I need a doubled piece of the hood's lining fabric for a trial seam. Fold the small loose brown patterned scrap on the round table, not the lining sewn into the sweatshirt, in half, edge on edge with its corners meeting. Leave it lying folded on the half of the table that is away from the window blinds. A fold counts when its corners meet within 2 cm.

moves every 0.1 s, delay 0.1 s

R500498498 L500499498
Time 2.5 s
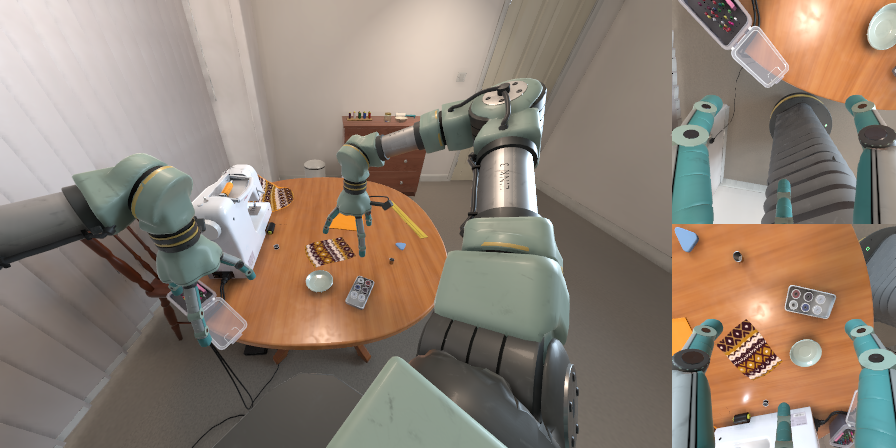C536 R513606380500600500430500429142t500418647i571541647m429541647e568520346 L439595318500600500570500571142t500582647i571459647m429459647e399534259

R501498499
R502497500
R505497503501500500500
R509495505502500501500
R514494508503499501500
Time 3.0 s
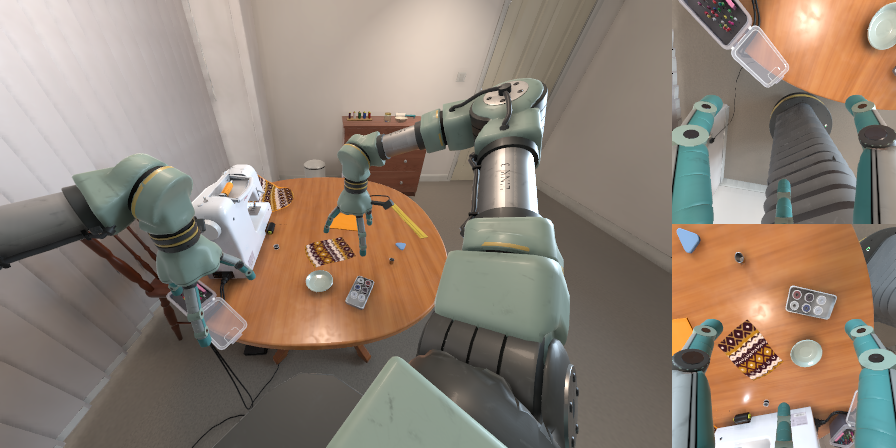C536 R513606381500600500430500429142t500418647i571541647m429541647e569520346 L439595317500600500570500571142t500582647i571459647m429459647e399534259

R519494511503499502500
R523494513503499502500
R526494515503499502500
R528494516504498502500
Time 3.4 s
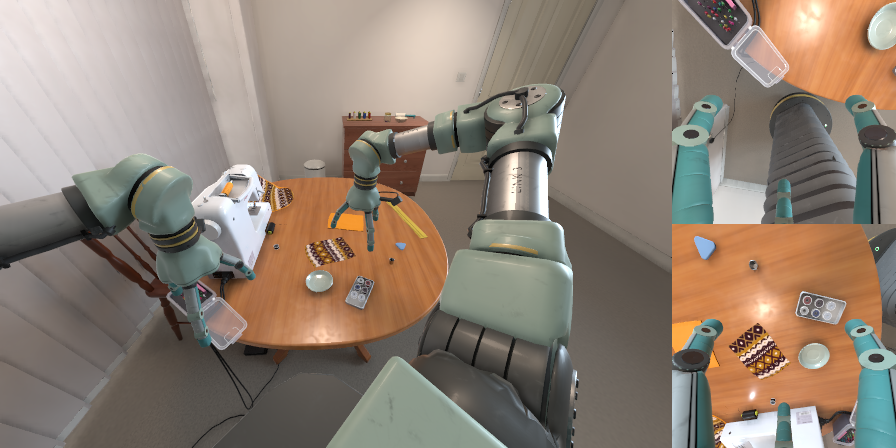C536 R520605386497600503431501428142t500418647i571541647m429541647e574521344 L439595317500600500570500571142t500582647i571459647m429459647e399534259

R531496517504497502500e522514493
R533498516504497502500e524519493
R534502515504496502500e525523493
R534505515504495502500e524526493
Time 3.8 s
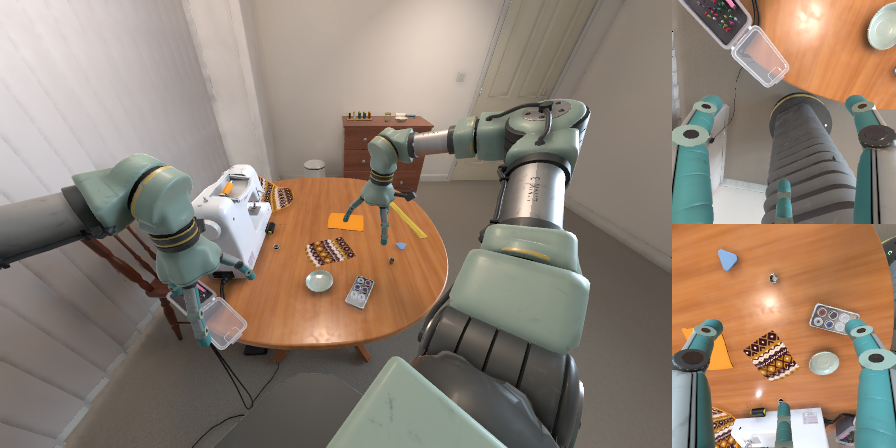C536 R528604391495600507433502426142t500418647i571541647m429541647e582525341 L439595317500600500570500571142t500582647i571459647m429459647e399534259

R532509513503494503500e522529494
R529513512502493503500e518531496
R525517510502492503500e516535497
R519521509501490502500e511538500
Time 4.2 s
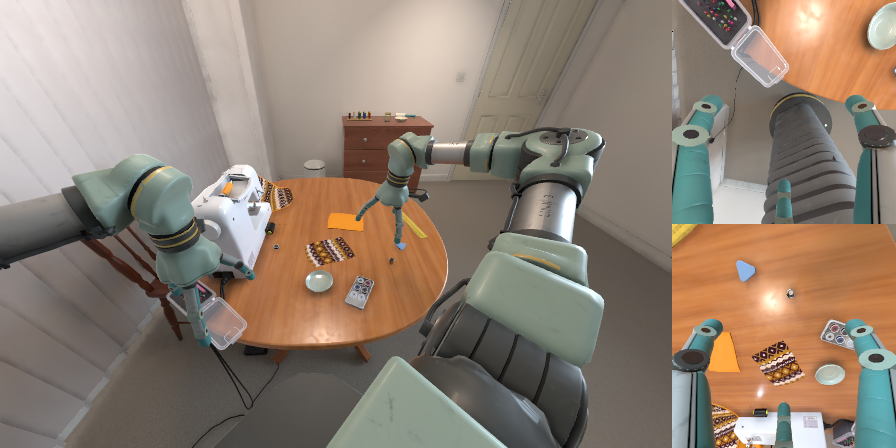C536 R540608397490599510438502421142t500418647i571541647m429541647e590535338 L439595318500600500570500571142t500582647i571459647m429459647e399534259

R513524508501488502500e508541501 L500498499
R505526507501487502500e502545506
R498527507501485502500e498545507
R489526507501483502500e493546510
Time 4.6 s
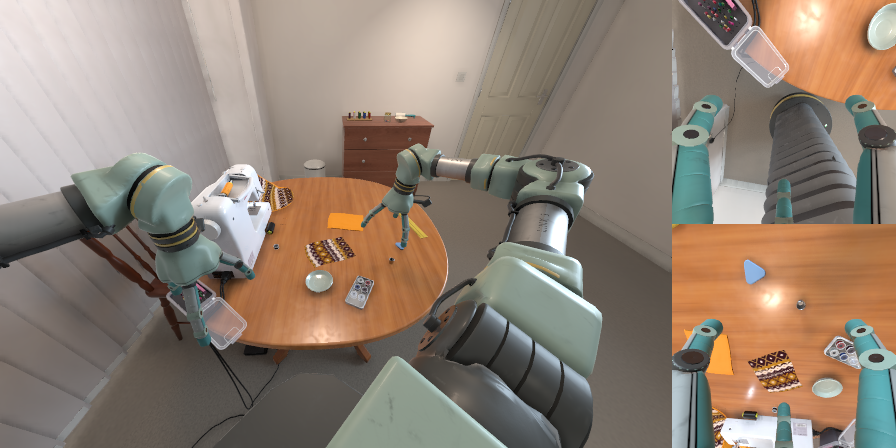C536 R544616400486599509450501414142t500418647i571541647m429541647e594547338 L439595318500600500570500571142t500582647i571459647m429459647e399534259

R482526507502481502500e486543513
R475523507502480501500e481540514
R468519508503479501500e475533517 L500499498
R463514509503478500500e470530518
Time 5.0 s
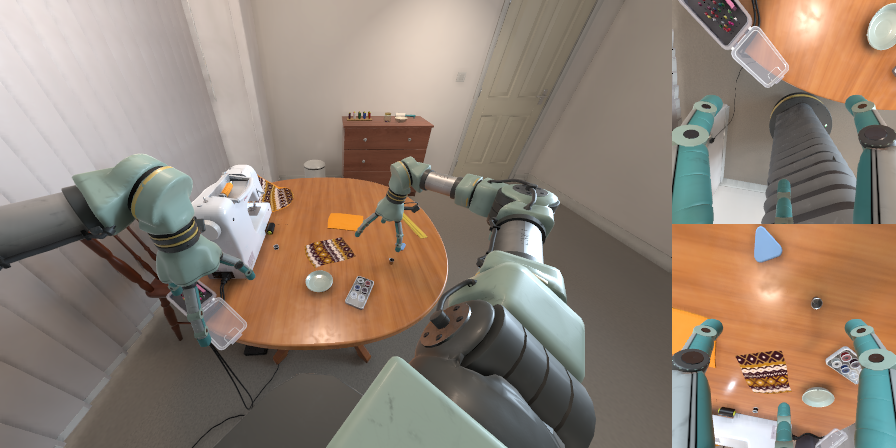C536 R538625403482598507470501405142t500418647i571541647m429541647e591560341 L439595318500600500570500571142t500582647i571459647m429459647e399534259

R459509510504478499500e466523520
R457505511504478498500e462520520
R457501511504478497500e458516521
R459498511503479496500e456512520
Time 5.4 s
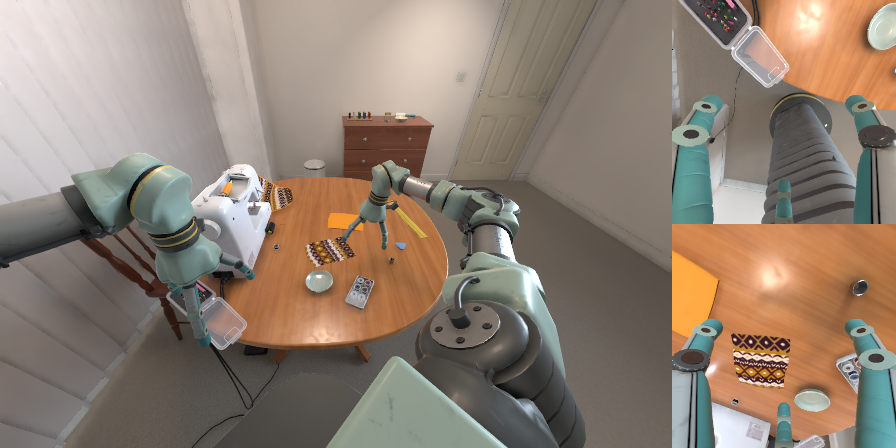C536 R524629407481598506495505400142t500418647i571541647m429541647e581568347 L439595317500600500570500571142t500582647i571459647m429459647e399534259

R462495510501481495500e454505520
R465493510500484493500e451502519
R467489509499486493500
R469485507499487492500
